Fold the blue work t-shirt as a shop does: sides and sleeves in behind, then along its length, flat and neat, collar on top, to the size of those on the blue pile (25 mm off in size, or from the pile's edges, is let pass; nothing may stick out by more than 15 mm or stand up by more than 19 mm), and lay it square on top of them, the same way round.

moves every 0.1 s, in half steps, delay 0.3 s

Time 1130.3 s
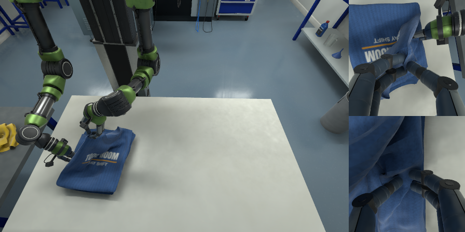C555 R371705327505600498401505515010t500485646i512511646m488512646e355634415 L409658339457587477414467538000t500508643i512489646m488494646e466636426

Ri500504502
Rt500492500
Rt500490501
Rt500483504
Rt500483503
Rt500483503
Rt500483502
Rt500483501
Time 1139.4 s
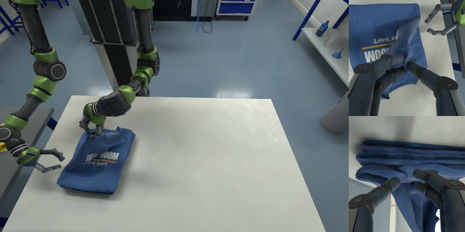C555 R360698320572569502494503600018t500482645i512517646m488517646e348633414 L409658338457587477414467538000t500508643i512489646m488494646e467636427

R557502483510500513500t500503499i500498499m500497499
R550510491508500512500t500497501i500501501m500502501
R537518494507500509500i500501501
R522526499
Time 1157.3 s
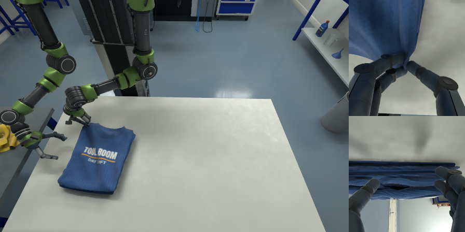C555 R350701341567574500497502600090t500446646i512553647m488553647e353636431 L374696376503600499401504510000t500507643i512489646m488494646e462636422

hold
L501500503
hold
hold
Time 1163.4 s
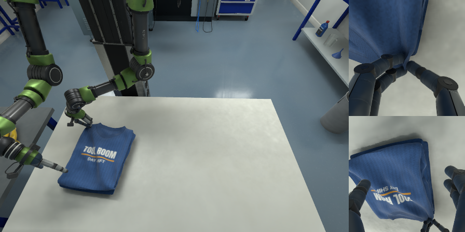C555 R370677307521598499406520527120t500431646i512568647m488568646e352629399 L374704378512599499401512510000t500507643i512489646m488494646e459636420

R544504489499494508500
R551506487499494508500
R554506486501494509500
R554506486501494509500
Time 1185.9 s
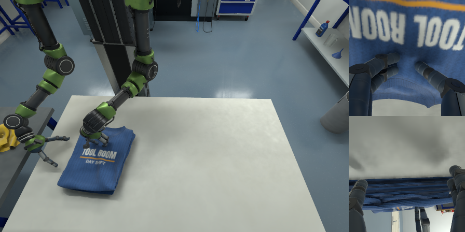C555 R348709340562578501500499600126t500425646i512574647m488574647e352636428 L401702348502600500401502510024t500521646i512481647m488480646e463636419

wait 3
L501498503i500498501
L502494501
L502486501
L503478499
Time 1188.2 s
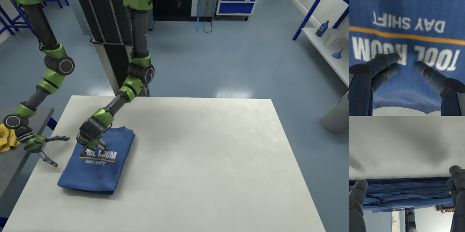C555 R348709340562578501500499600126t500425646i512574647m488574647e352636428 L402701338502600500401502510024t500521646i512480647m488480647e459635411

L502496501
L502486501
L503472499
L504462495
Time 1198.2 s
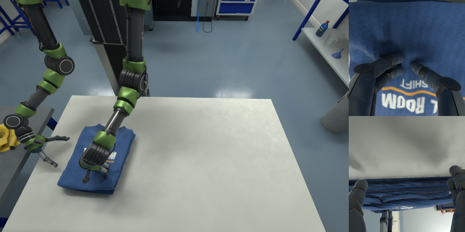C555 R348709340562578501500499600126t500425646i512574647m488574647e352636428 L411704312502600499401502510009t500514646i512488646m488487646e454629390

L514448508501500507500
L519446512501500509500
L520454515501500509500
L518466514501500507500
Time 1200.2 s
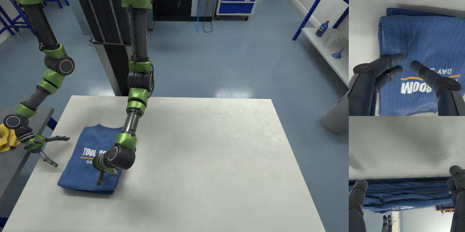C555 R348709340562578501500499600126t500425646i512574647m488574647e352636428 L423693308476597503404476510010t500514646i512487647m488486647e462630390

L510526491503500519500
L507534494502500516500
L506540496501500513500
L504540500500498511500
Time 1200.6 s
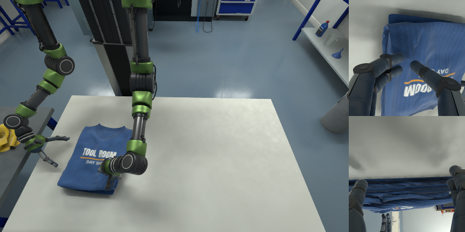C555 R348709340562578501500499600126t500425646i512574647m488574647e352636428 L426695305462592504408462509010t500514646i512487647m488486647e465628385

L502532501501498509500
L501522503
L502512501
L504506502
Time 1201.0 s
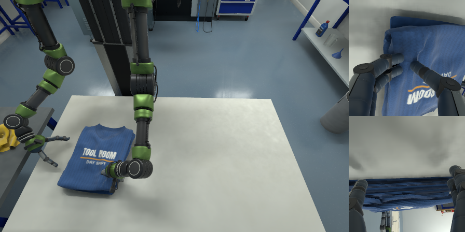C555 R348709340562578501500499600126t500425646i512574647m488574647e352636428 L427701304455589505411455509010t500514646i512487647m488486647e467625380

L506504502m500499500
L506502502
L508502501
L508502501i500497501m500497501
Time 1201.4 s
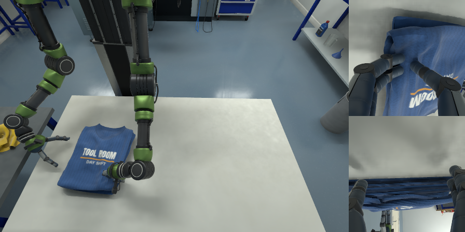C555 R348709340562578501500499600126t500425646i512574647m488574647e352636428 L427703304453588505412453508008t500514646i512489646m488488646e467624378

L510500502i500496502
L510500502i500495502m500496502
L510500502m500495502
Li500494502
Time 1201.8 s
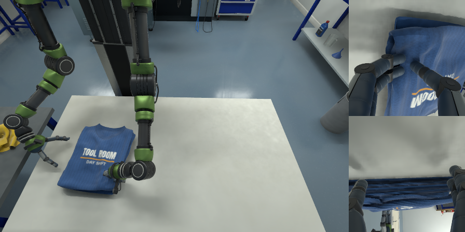C555 R348709340562578501500499600126t500425646i512574647m488574647e352636428 L428703304453588505412453508007t500514646i512490645m488489645e467624377

Lm500495502
L504500502i500494502
Li500494502m500494502
Li500493502
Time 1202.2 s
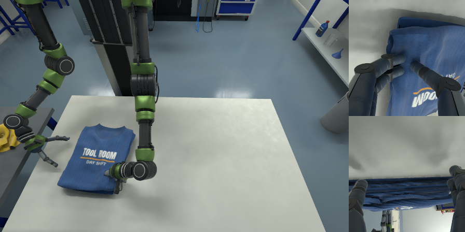C555 R348709340562578501500499600126t500425646i512574647m488574647e352636428 L429703304453588505412453508008t500514646i512489646m488489646e468624377

Lm500494502
hold
Li500494502m500494502
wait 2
L501496503
L501488503
L501478503i500495502m500495502
L501470503
L501468503i500498501m500498501
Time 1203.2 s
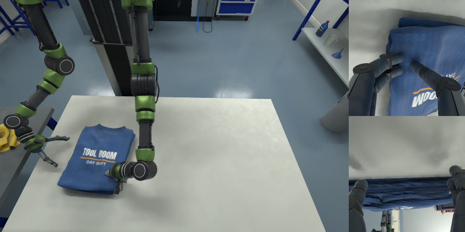C555 R348709340562578501500499600126t500425646i512574647m488574647e352636428 L430703304453588505412453508010t500514646i512487647m488487647e468623377

L501470503i500501500m500502499
L501478503i500504499m500504499
Li500504498m500504498
Lm500503499
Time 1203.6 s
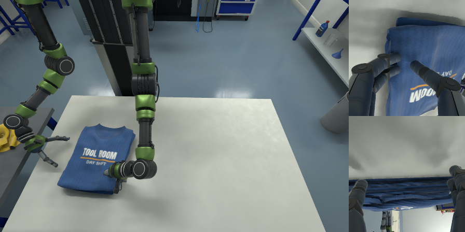C555 R348709340562578501500499600126t500425646i512574647m488574647e352636428 L430699304454588505412453508014t500514646i512482648m488482648e468625380

Li500502499
hold
hold
L502496505t500508500i500492500m500492500
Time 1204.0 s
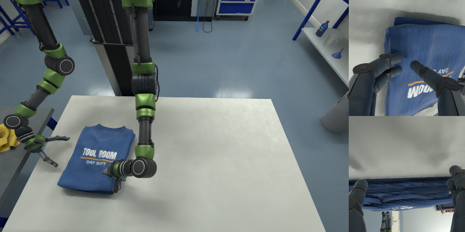C555 R348709340562578501500499600126t500425646i512574647m488574647e352636428 L430697304454588505412453508010t500514646i512486647m488487647e468626381

L504494511t500517500i500483500m500484500
L507488518t500524500i500476500m500476500
L512482527
L516474538
L521470548
L522470555499502497500
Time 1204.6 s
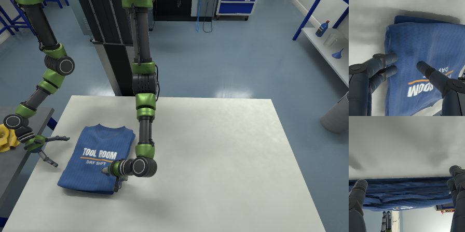C555 R348709340562578501500499600126t500425646i512574647m488574647e352636428 L430696305454588505412453508038t500528646i512473647m488474647e468626383

L524474560
L526480561
L525488563
L524494565
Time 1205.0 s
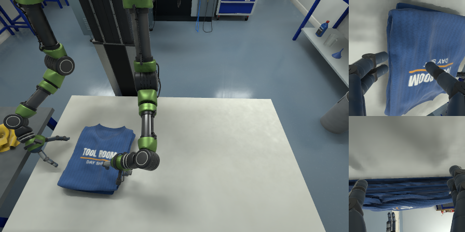C555 R348709340562578501500499600126t500425646i512574647m488574647e352636428 L433692311454589504412454509059t500539646i512462647m488462647e468630391

L521498568502500501500
L517500571
L512500573
L510500574499500502500
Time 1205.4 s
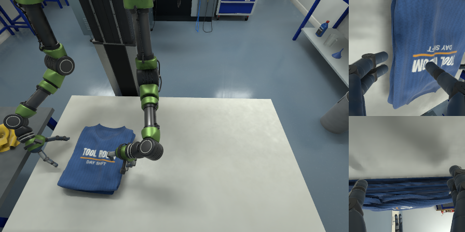C555 R348709340562578501500499600126t500425646i512574647m488574647e352636428 L437690320455589504411455509060t500539646i512462647m488462647e469633401

L507500575
L507500575
L506500572501500503500
L505502570
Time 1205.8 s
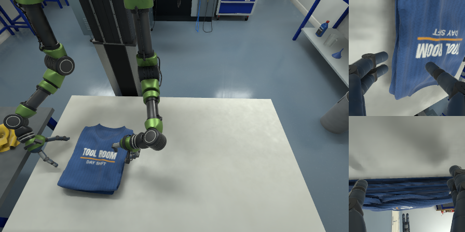C555 R348709340562578501500499600126t500425646i512574647m488574647e352636428 L439690331454589505412454509060t500539646i512462647m488462647e468635412

L506506568501500503500
L505516563500500504500
L505526559500500504500
L504530552502500505500
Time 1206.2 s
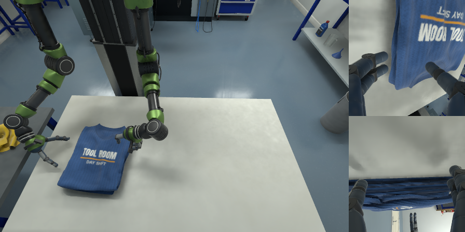C555 R348709340562578501500499600126t500425646i512574647m488574647e352636428 L440690342453588504412453509060t500539646i512462647m488462647e466636422

L503530543
L502524531501500503500
L502518520
L501510513
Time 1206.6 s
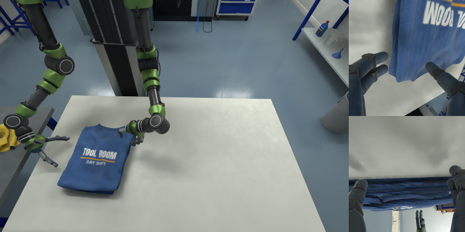C555 R348709340562578501500499600126t500425646i512574647m488574647e352636428 L441693351452587504413451508060t500539646i512462647m488462647e465636430

hold
hold
L501500503
hold
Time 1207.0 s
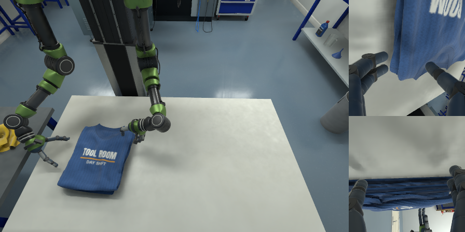C555 R348709340562578501500499600126t500425646i512574647m488574647e352636428 L441697355451587505414450508060t500539646i512462647m488462647e464636432

hold
L499502502
L498506504
L497512507
L495518511
L494522513
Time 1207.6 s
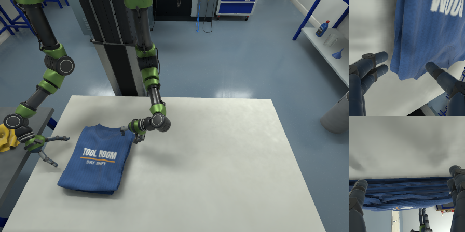C555 R348709340562578501500499600126t500425646i512574647m488574647e352636428 L441697356451587505414450508060t500539646i512462647m488462647e464636433

L494524513
L498520510
L499516508
L498508506
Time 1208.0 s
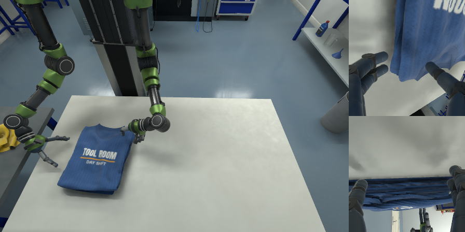C555 R348709340562578501500499600126t500425646i512574647m488574647e352636428 L440700357451587505414450508060t500539646i512462647m488462647e464636433

hold
L494500504
L492500503
L488500502
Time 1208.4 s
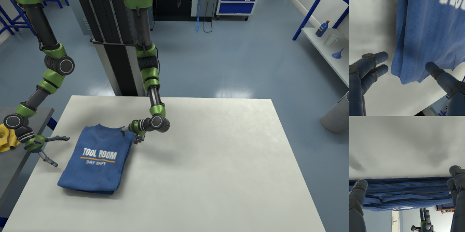C555 R348709340562578501500499600126t500425646i512574647m488574647e352636428 L440702358451587505414450508060t500539646i512462647m488462647e464636433

L488500503
L488498503
L488498503
L488498503
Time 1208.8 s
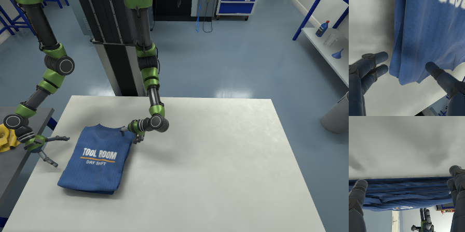C555 R348709340562578501500499600126t500425646i512574647m488574647e352636428 L439703358451587505414450508060t500539646i512462647m488462647e464636434

L488498502
L490498502
hold
L497500503
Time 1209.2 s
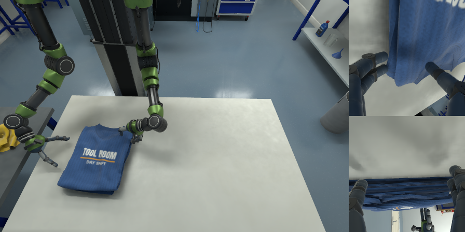C555 R348709340562578501500499600126t500425646i512574647m488574647e352636428 L437703358451587505414450508060t500539646i512462647m488462647e464636435

hold
hold
hold
L504498502
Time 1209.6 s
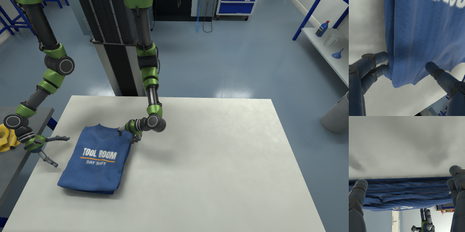C555 R348709340562578501500499600126t500425646i512574647m488574647e352636428 L435703358451587505414450508060t500539646i512462647m488462647e464636435

L507498503
L514500504
L518500503
L522500505
L523500503
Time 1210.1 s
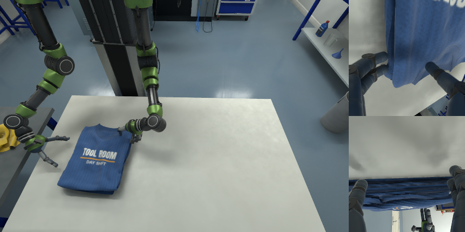C555 R348709340562578501500499600126t500425646i512574647m488574647e352636428 L436702358451587505414450508060t500539646i512462647m488462647e464636435

L520500504
L515500505
hold
L506500502
